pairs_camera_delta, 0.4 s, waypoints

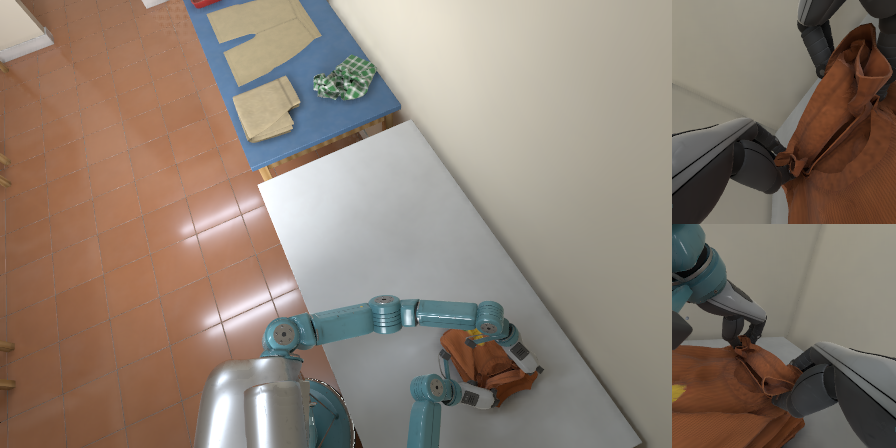R 417 456 1117, 50 11 86, 80 33 -51, 0, tips 14 42 123, 22 56 125, 4 58 125. L 537 396 1130, 46 41 79, -54 -58 62, 0, tips 16 -43 122, 21 -58 126, 3 -54 124. Base. Camera 2118, -12 -45 -88

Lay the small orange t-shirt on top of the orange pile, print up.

R: position x=+2 y=+4 z=+5 rotation rx=-0.1 ry=-3.4 rz=+1.2 grip=+1 thumb thumb_x=+2 thumb_y=+13 thumb_z=-6 index index_x=-1 index_y=-11 index_z=-4 middle middle_x=+1 middle_y=-6 middle_z=-2 | L: position x=+1 y=+4 z=+5 rotation rx=+1.9 ry=-2.8 rz=+0.6 thumb thumb_x=+4 thumb_y=-32 thumb_z=-18 index index_x=-2 index_y=+27 index_z=-14 middle middle_x=+2 middle_y=+9 middle_z=-5 | base forward=+0 left=+0 turn_left=+0.0
